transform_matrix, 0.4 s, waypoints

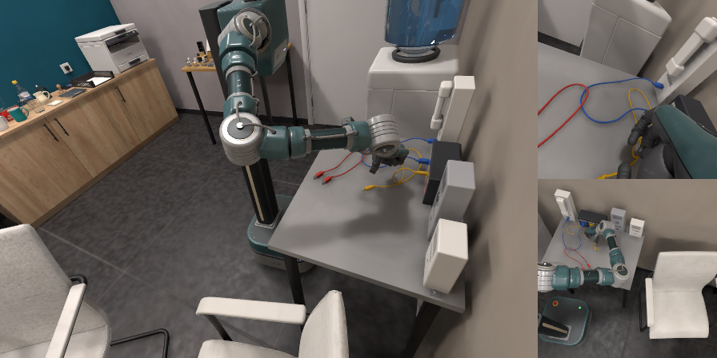R 472 -223 75, -15 7 -99, 44 90 0, 13, tips 17 27 107, 17 67 108, 6 43 74, -10 40 66, -22 39 60. Base. Camera 473 -906 624, -38 67 -64, 92 36 -17
matrix: -0.885 0.441 -0.147 0.472 0.436 0.897 0.071 -0.223 0.164 -0.001 -0.986 0.075; gripper: 0.013; thumb: 0.017 0.027 0.107; index: 0.017 0.067 0.108; middle: 0.006 0.043 0.074; ring: -0.010 0.040 0.066; little: -0.022 0.039 0.060
base: 0.000 0.000 0.000

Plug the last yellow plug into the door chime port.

matrix: -0.988 -0.029 -0.151 0.469 -0.029 1.000 -0.008 -0.232 0.151 -0.003 -0.988 0.057; thumb: 0.016 0.027 0.106; little: -0.021 0.039 0.060
